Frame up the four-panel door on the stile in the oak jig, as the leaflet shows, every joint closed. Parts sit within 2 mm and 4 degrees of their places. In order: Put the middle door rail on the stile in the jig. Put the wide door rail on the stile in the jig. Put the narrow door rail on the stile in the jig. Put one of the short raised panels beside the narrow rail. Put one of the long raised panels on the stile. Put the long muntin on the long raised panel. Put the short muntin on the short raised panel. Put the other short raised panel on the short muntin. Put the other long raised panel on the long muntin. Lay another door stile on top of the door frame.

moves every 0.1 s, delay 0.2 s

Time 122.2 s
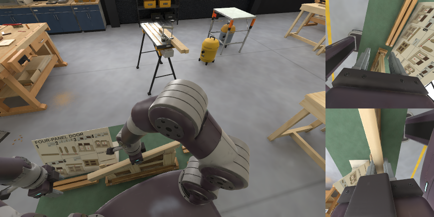C548 R473658307500600502535501406024e510544290 L391661280501600500459500591054e422546257

hold
hold
hold
R500500510
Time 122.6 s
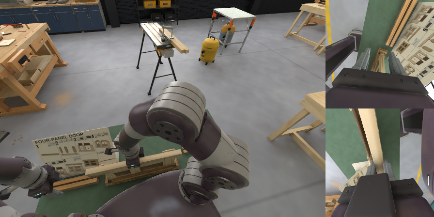C548 R472659304501600501522501403024e509544288 L391661280501600500459500591054e422546257

R499501520
R498502524
R499504522500500499500
R499508517
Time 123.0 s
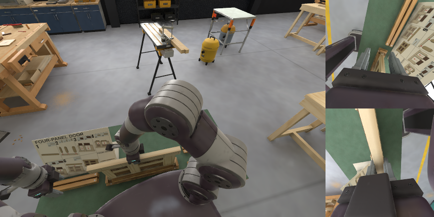C548 R471659309501600500523500403024e508545291 L391661280501600500459500591054e422546258

R500510511
R501511505
R501511501
R501512500
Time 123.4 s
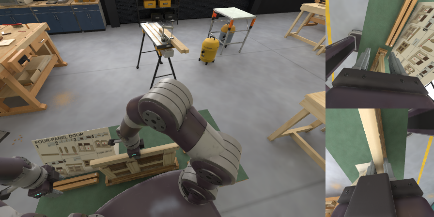C548 R471663316502600500523499403024e504548295 L391661280501600500459500591054e422546257

R501511499
R501506499
R501501499
hold
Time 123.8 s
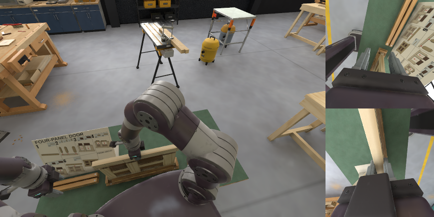C548 R471669316502600500523500403024e501551298 L391661280501600500459500591054e422546257

hold
R501505500
R501510500
R501512499
R501509499
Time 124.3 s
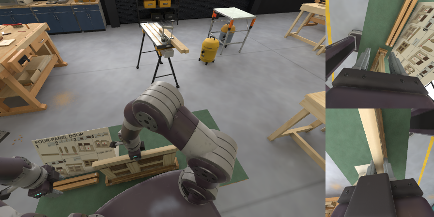C548 R471670316502600500523500403024e500552298 L391661280501600500459500591054e422546257

R501504499
R501503499
hold
hold
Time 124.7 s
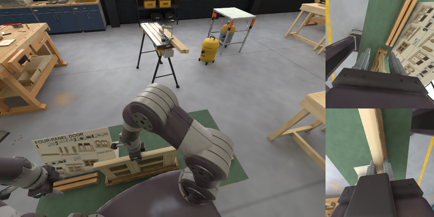C548 R470673316502600500523500403024e498554299 L391661280501600500459500591054e422546257

R501502500500500500530
R501501500
hold
R501498499
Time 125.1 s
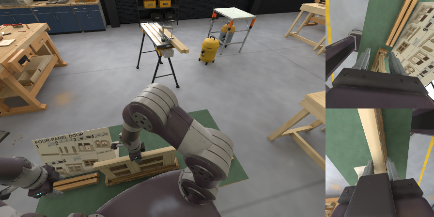C548 R471673316502600500523500403052e498554299 L391661280501600500459500591054e422546257

hold
hold
hold
hold
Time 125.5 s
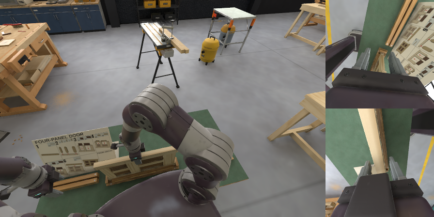C548 R471673316502600500523500403054e498554299 L391661280501600500459500591054e422546257

R502486500
R501473499
R498464493
R495463484
R490469473
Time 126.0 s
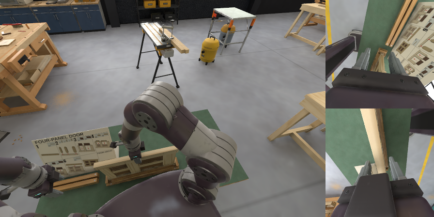C548 R471668316502600500523500403054e501551297 L391661280501600500459500591054e423546257

R485478465
R484488463
R486495466
R489499472
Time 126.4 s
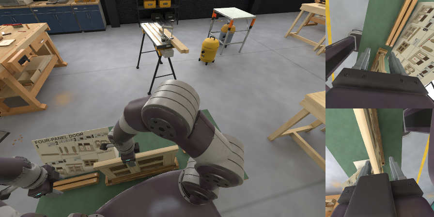C548 R466655306502600501523501403054e507544289 L391661280501600500459500591054e422546257

R491500478
R495500486
hold
hold
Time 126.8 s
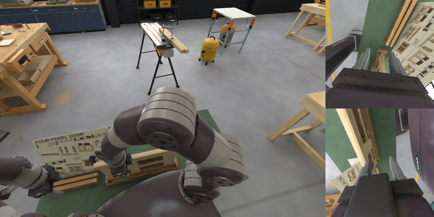C548 R461654294502600501523501403054e505544285 L391661280501600500459500591054e422546258

hold
hold
hold
hold
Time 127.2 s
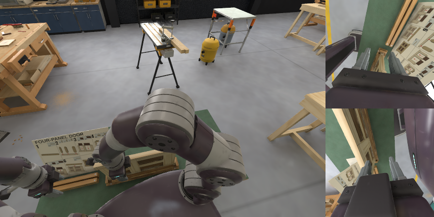C548 R461654293502600501523500403054e505544284 L391661280501600500459500591054e422546257

hold
hold
hold
hold
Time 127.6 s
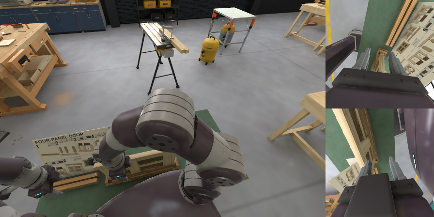C548 R461655293502600500523500403054e505544284 L391661280501600500459500591054e422546257

hold
hold
hold
hold
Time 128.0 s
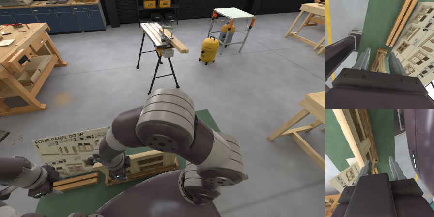C548 R461655293502600500523500403054e505544284 L391661280501600500459500591054e422546257

done
